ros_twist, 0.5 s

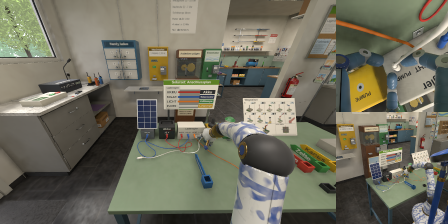R 664 -100 804, 63 16 -76, 60 53 60, 30, tips 0 -23 133, 19 11 133, -21 12 133. Base. Camera 32 150 1328, 90 -1 -45, -1 -100 0

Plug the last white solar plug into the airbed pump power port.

twist: {linear: {x: -0.047, y: 0.007, z: 0.052}, angular: {x: -0.12, y: 0.02, z: 0.16}}
gripper: {position: 0.030}
thumb: {thumb_x: 0.000, thumb_y: 0.000, thumb_z: 0.000}
index: {index_x: 0.000, index_y: 0.000, index_z: 0.000}
middle: {middle_x: 0.000, middle_y: 0.000, middle_z: 0.000}
cmd_vel: {linear: {x: 0.000, y: 0.000}, angular: {z: 0.000}}
